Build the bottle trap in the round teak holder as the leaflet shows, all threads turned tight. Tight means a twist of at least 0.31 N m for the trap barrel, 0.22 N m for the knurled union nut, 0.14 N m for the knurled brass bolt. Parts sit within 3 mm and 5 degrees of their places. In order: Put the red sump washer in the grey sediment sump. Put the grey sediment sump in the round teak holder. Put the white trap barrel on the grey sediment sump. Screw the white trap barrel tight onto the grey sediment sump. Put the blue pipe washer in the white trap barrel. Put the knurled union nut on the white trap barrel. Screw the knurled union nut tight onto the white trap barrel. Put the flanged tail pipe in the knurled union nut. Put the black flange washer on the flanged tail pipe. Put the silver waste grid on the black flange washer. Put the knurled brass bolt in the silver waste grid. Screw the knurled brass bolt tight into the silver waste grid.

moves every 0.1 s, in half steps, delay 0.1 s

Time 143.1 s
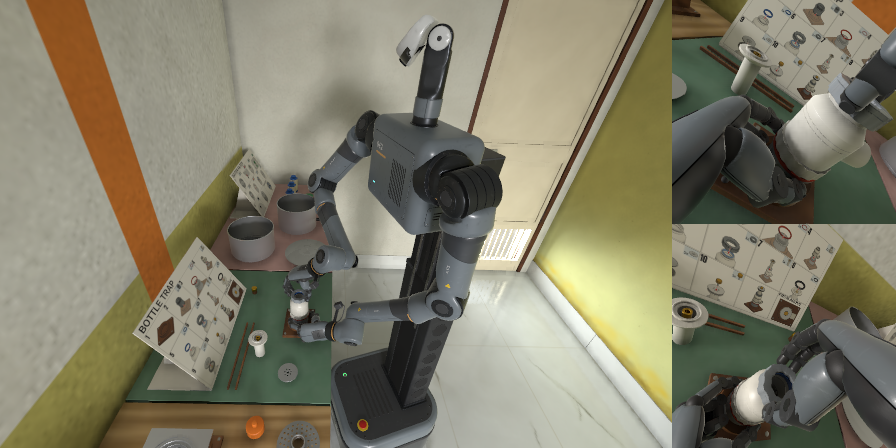C533 R476694438499600500411499545049t517513624i526578625m506579625r486543556e493624514 L476721437456537582586489550035t516488624i527418625m506455564r486457557e577640388

R502502501500438500500t499498500i500501500m500502500e465456536
R502500501498416499500t499496500i500504500m500504500
R500498500500402497500t500492500i501508500m500507500r500499504e452424554
R500498500500394497500t500495500m500505500r500498506
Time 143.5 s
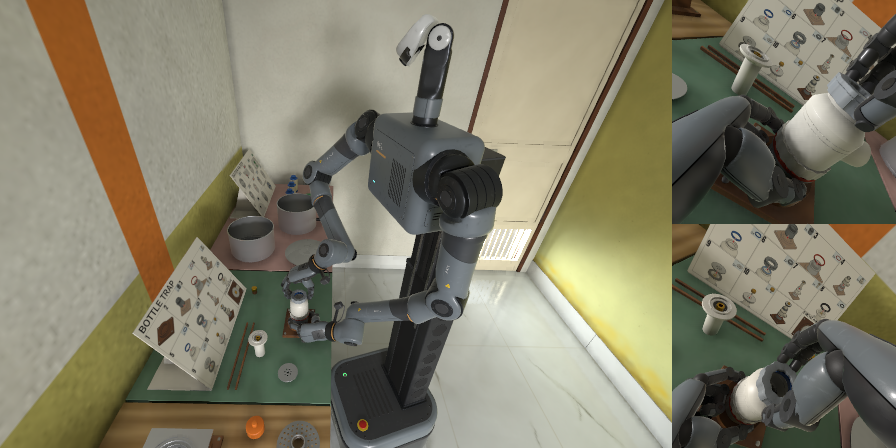C533 R476694438499600500400499506055t516510624i527581625m506582625r487542557e487616521 L476721437456537582586489550035t517488624i527418625m506455564r486457557e576640388

R500498500498394499500t500498500i500503500r500498506e459414542
R500498500498394499500t500501500r500500505
R500498500500394497500r500500504e467422518
R499498502500394497500
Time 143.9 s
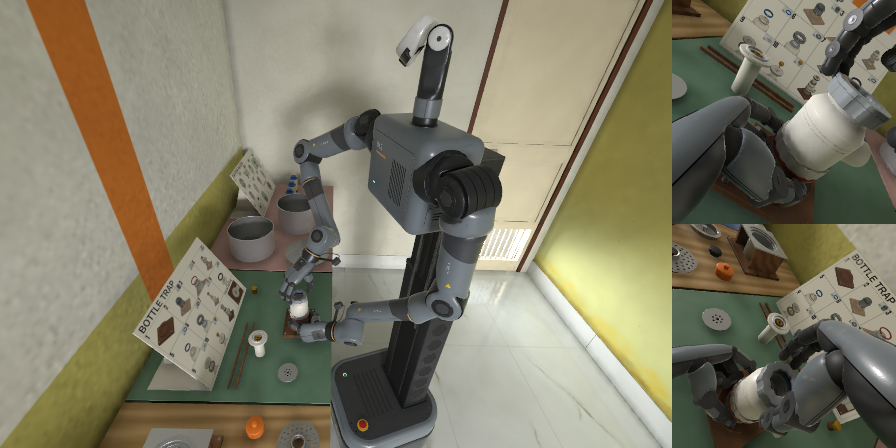C533 R476694438499600500426499433065t517506624i527587625m506587625r487540564e478599530 L476721437456537582586489550035t517488624i527418625m506455564r486457557e577640388

R499498502500394497500t500501500 Lt506467493i497531493
R500498500500394497500
R501496498500392497500
R501496498500392497500e462468434
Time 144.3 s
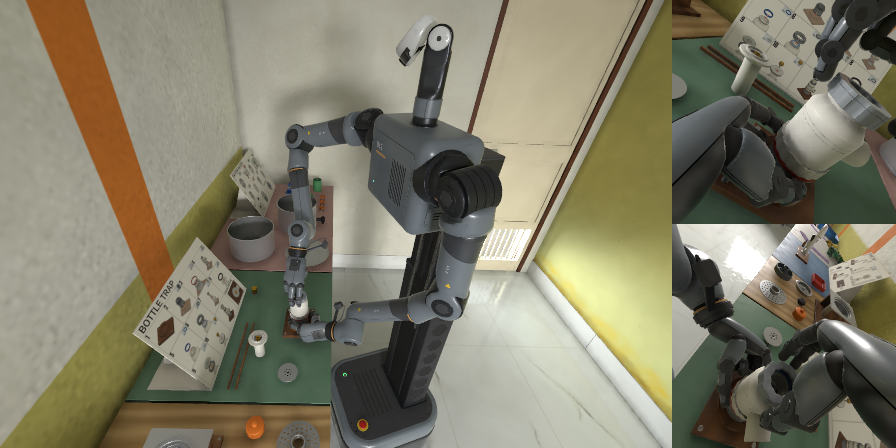C533 R476694438499600500495500400064t517507624i527587625m506587625r487540567e471586527 L476721437456537582586489550035t517488624i527418625m506455564r486457557e577640388

R500498500500392497500
R499498502502394497500
R498496499501394498500
R498498499501394498500
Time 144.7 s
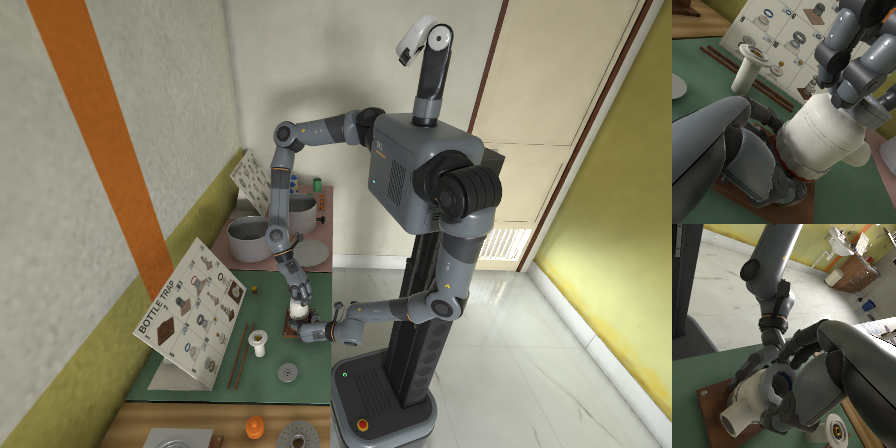C533 R477694438499600499568500427064t517507624i527587625m506587625r487540567e464581512 L476721437456537582586489550035t517488624i527418625m506455564r486457557e577640388

R498498499501392498500
R500498497501392498500
R500498497503394500500
R500498497503402500500
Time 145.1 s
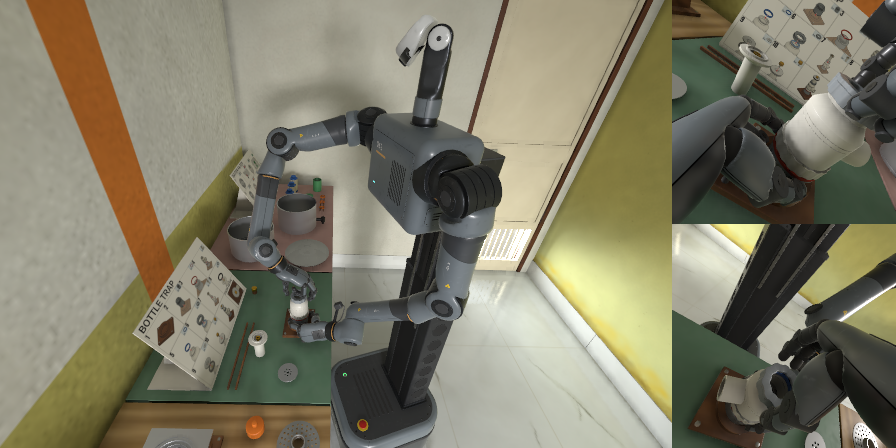C533 R477694438500600498600500497064t517507624i527587625m506587625r487540567e461582492 L476721437456537582586489550035t517488624i527418625m506455564r486457557e577640388

R500498497503418500500
R501500498502450501500
R500500500
hold
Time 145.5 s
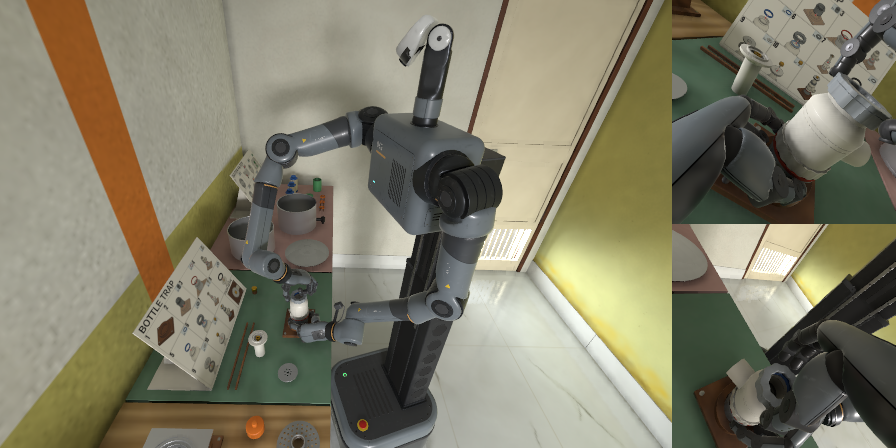C533 R477694437500600499585500552064t517507624i527587625m506587625r487540567e463581478 L476721437456537582586489550035t517488624i527418625m506455564r486457557e577640388

hold
R501498498500502500500t500502500i500497500m500497500
R501498498500506500500t500508500i499491500m500491500
R501500498500506500500t500511500i499488500m500488500
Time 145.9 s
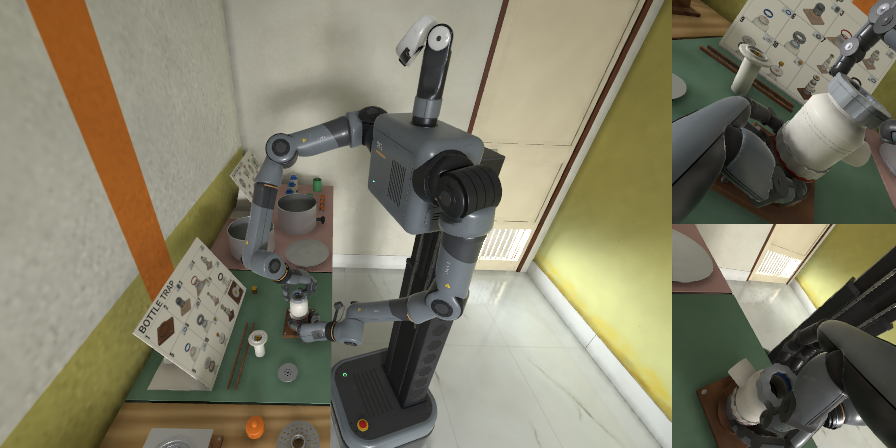C533 R477694438500600500585500553063t517507624i527586625m506586625r487540567e463581477 L476721437456537582586489550035t517488624i527418625m506455564r486457557e577640388

R502500501500510500500t500511500i499489500m500488500
R502500501500534500500t500499500i500499500m500500499
R500500500500562500500t502512499i500496499m500496498r500500499
R500500500500586500500t503524496i499491499m500491497r500500497
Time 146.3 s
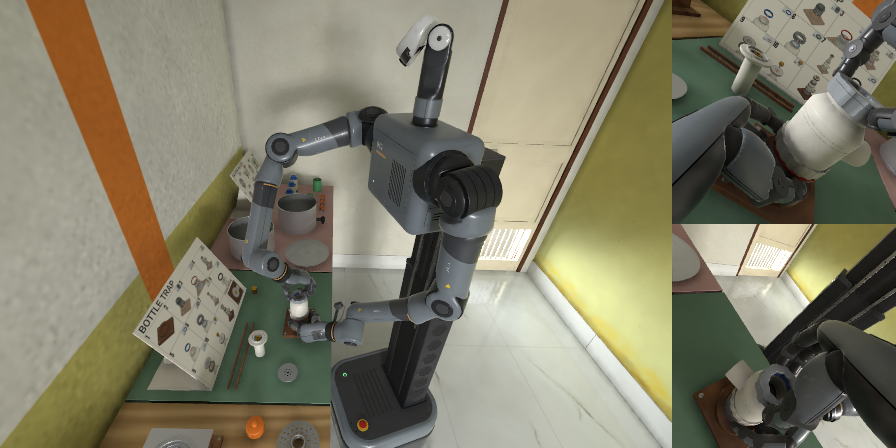C533 R477694437500600500591500541050t516511624i526578625m506578625r487540567e462581480 L476721437456537582586489550035t517488624i527418625m506455564r486457557e577640388

R502500501498598499500t503533493i499485498m500486496
R502500501498604499500t503531493m500486496r500500497
R502500501500606500500t503532492i499482496m500483495r500500497e505494594
R503500500500604500500r500500497
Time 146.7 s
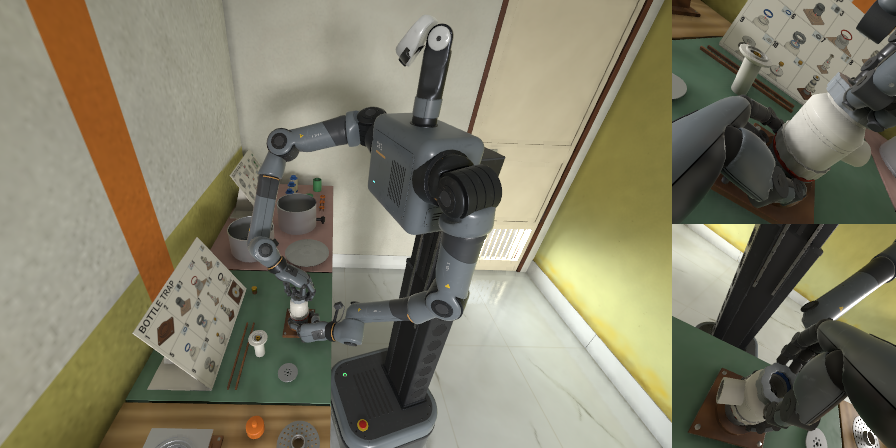C533 R477694437501600500596499473048t516514624i526579625m506578624r487540564e462582498 L476721437456537582586489550035t517488624i527418625m506455564r486457557e577640387

R501500498498604499500r500500497
R501500498498606499500
R501498498499604502500t504533492i499483497m500484496r500501497
R503498500499604502500
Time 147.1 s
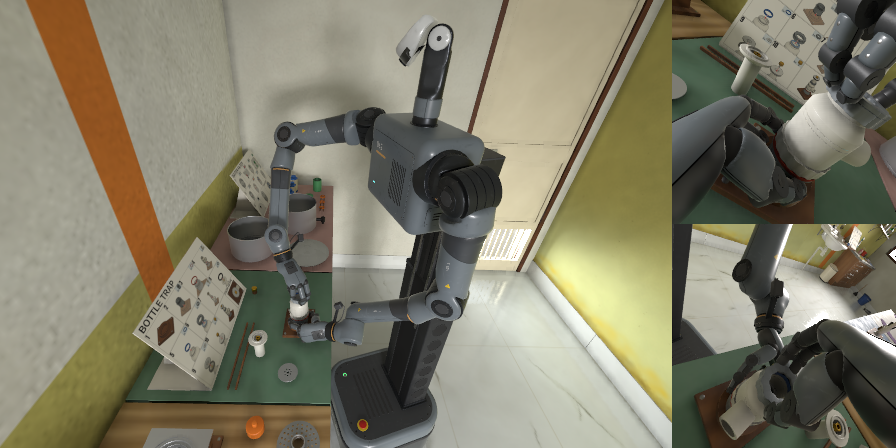C533 R476693437502600500548499412047t516514623i526577624m506577624r487540560e465582517 L476721437456537582586489550035t517488624i527418625m506455564r486457557e577640387

R501500498499606502500
R500502503500606500500r500501499
R499502504502606501500e544558535
R499502504502606501500e538564513
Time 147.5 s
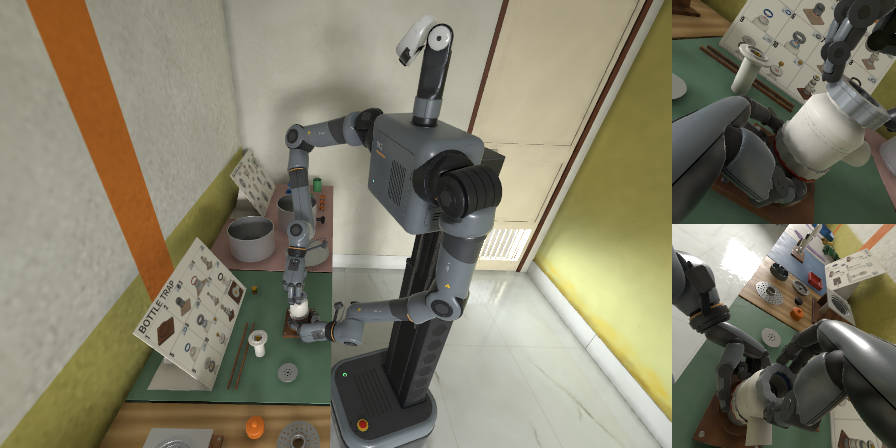C533 R476693437502600499473500404048t516514624i526578625m506578624r487541558e473589530 L476721437457537582586489550035t517488624i527418625m506455564r486457557e577640387

R502504501502604501500r500501499
R501504498502606501500e534580475
R500504500503606502500
R502504501503606502500e540586450
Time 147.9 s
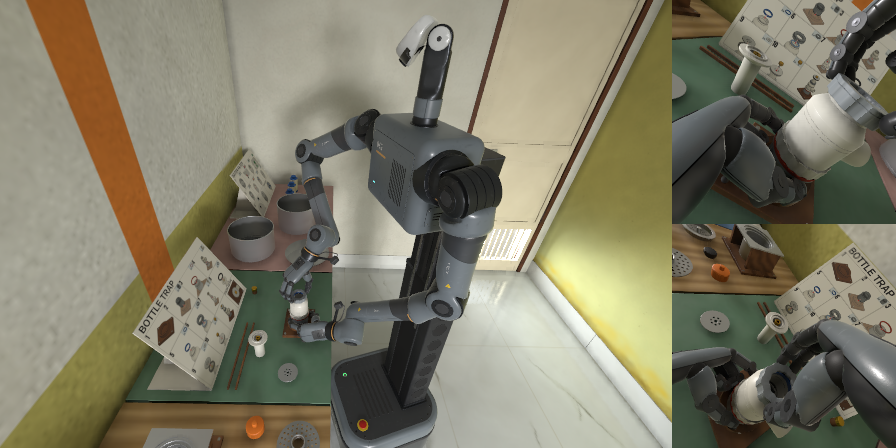C533 R475693438502600498412501452047t516514624i526578624m506578624r486542557e481603530 L476721437456537582586489550035t517488624i527418625m506455564r486457557e577640388

R502504501504604501500
R501504498503596500500
R503504500502584501500e543560445
R502504501503550502500
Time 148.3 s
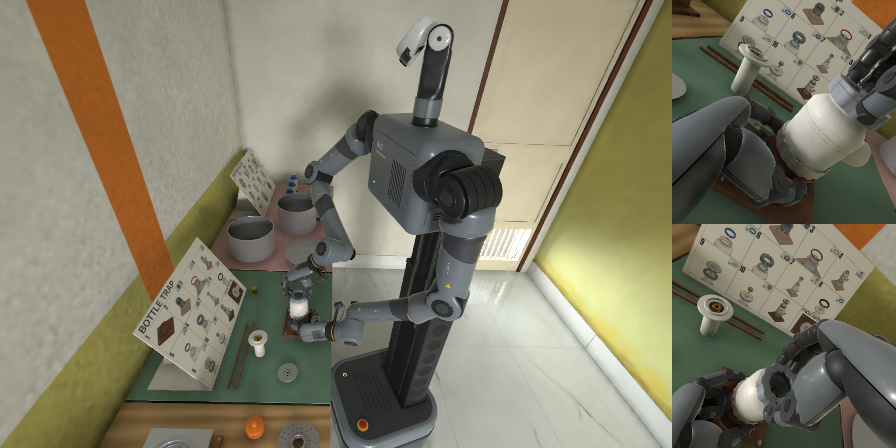C533 R475694438501600498403501526047t516514624i526578624m506577624r486543557e491620519 L476721437456537582586489550035t517488624i527418625m506455564r486457557e577640388

R502504501503518500500
hold
hold
R500500500500500500500
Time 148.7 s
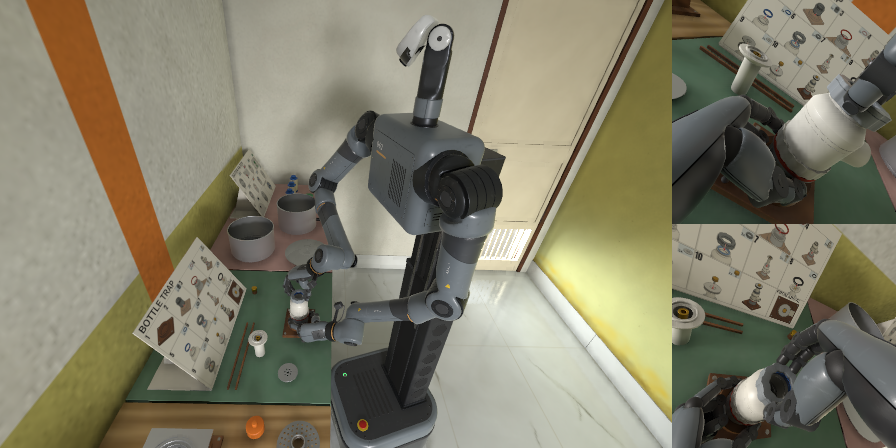C533 R476694439500600499412501547047t516514624i526578624m506577624r486543557e494624515 L476721437456537582586489550035t517488624i527418625m506455564r486457557e577640388

hold
hold
hold
R500502500500496500500t504528494i499486498m500486497
R502504501500494500500t502512499i500494499m500494499
